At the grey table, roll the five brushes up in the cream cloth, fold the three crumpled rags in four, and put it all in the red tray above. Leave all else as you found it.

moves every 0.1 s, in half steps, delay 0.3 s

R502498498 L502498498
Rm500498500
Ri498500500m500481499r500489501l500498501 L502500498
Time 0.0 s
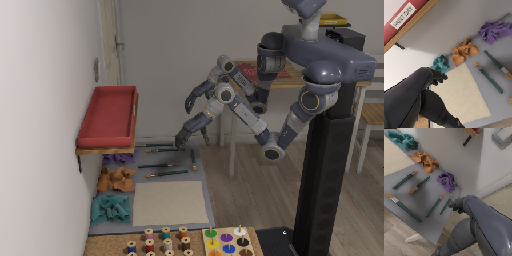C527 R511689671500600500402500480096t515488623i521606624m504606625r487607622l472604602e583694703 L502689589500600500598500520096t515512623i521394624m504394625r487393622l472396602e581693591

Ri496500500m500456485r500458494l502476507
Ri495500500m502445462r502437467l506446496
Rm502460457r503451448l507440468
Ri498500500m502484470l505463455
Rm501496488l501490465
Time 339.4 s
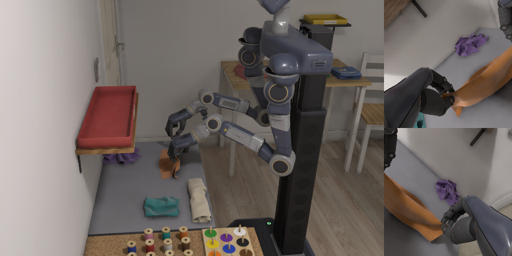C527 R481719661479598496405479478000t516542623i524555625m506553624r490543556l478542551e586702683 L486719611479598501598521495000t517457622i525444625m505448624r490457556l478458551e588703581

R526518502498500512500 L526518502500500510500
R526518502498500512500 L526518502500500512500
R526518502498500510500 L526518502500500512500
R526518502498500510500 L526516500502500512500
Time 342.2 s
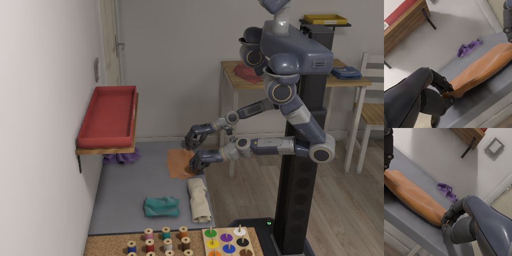C527 R500733663451587489416450480000t516542623i524555625m506553624r490543556l478542551e619684691 L504733612450587502586550496000t517457622i524443625m506447624r490459559l479460553e624688580

L504494502500498498500t500503500m500497500r500500501
L506488502500496496500t500503500m500497500l500500502
L508484500500494494500i500497500m500498500
L508482500500490492500t500502500
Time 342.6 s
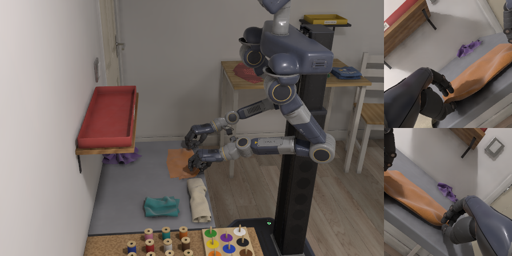C527 R500733663451587489416450480000t516542623i524555625m506553624r490543556l478542551e619684691 L505732612450587502586550496018t515470624i523437625m506436625r490460565l479460557e624688580

L508482500500488490500m500499500
L504482498500486488500
L500482496500486488500m500499500
L496480496502484488500
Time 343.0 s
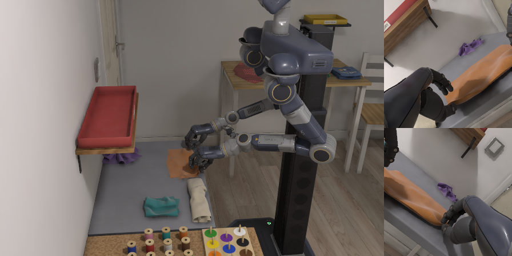C527 R500733663451587489416450480000t516542623i524555625m506553624r490543556l478542551e619684691 L507729612455589500589545501025t514473624i523433625m506433625r490460566l478460559e624688579

L496482498502482486500
L494482498502482486500
L494482496502482486500t501501500i500499500
L494482496502482486500
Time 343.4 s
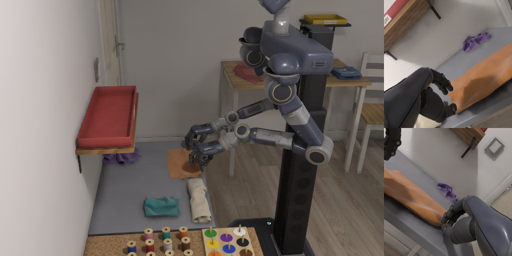C527 R500733663451587489416450480000t516542623i524555625m506553624r490543556l478542551e619684691 L507725611463593496592537512026t514474624i523432625m506432625r490460566l478460559e619692581

L494482496502484488500
L496490498500490492500
hold
hold
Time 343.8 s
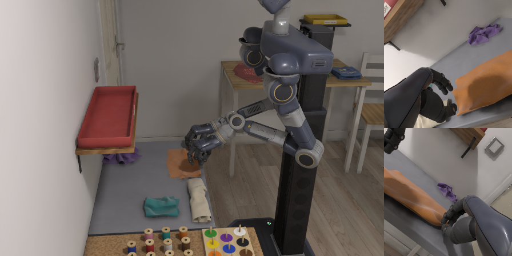C527 R500733663451587489416450480000t516542623i524555625m506553624r490543556l478542551e619684691 L506722611473596494593528524027t515474624i523432625m506432625r490460566l478460559e612696583

hold
hold
hold
hold
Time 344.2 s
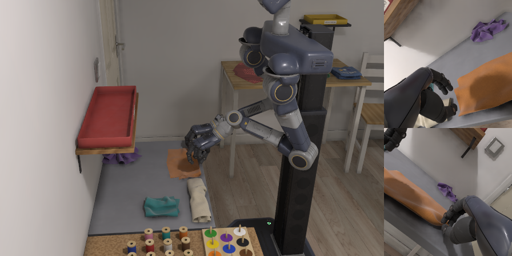C527 R500733663451587489416450480000t516542623i524555625m506553624r490543556l478542551e619684691 L506720610477597492593524528028t515474624i523431625m506432625r490460566l478460559e608698583

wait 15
Rt501516493
hold
hold
hold
hold
hold
hold
hold
hold
hold
hold
hold
hold
hold
L492506496504486496500
L484514494508474492500
L478518492508470490500
L478520492506470488500
L480518492506470488500
L482518492508470488500
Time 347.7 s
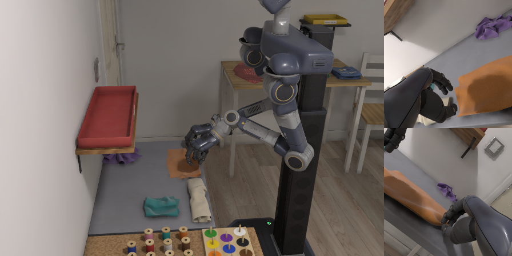C527 R500733663451587489416450480000t516542623i524555625m506553624r490543556l478542551e619684691 L504722610480598493590521538028t515474624i523431625m506432625r490460566l478460559e603700584

L482518490508470490500
L480518492506470490500
L480518492506470488500
L482516492506472490500
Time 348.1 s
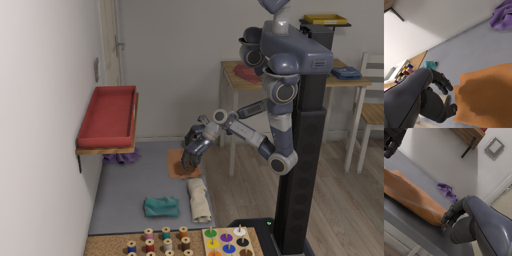C527 R499733663451587489416450480000t516542623i524555625m506553624r490543556l478542551e619684691 L499727608491600496579510561028t515474624i523431625m506432625r490460566l478460559e583704581

L490516494504484494500
L498514498
L502514500
L502512500500500500500
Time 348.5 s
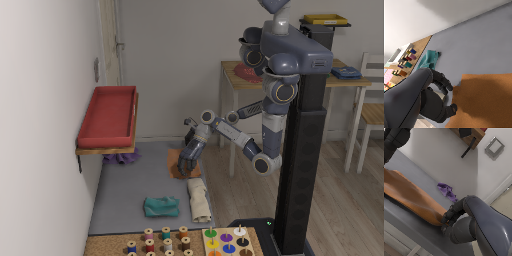C527 R499733663452587489416450480000t516542623i524555625m506553624r490543556l478542551e619684691 L495731606499600499564501577028t515474624i523431625m506432625r490460566l478460559e571703579

L502508500
L500506500
L500506500
L502506500
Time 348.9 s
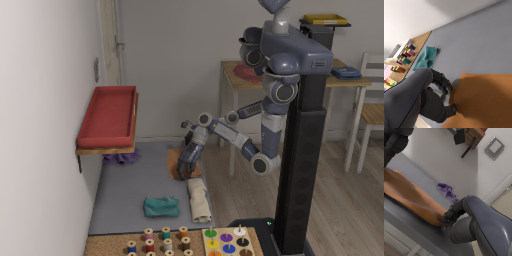C527 R499733663451587489416450480000t516542623i524555625m506553624r490543556l478542551e619684691 L495734606500600499564501577028t515474624i523431625m506432625r490460566l478460559e571703579

hold
hold
hold
L502504500500508500500t500503501i500499500m500498500
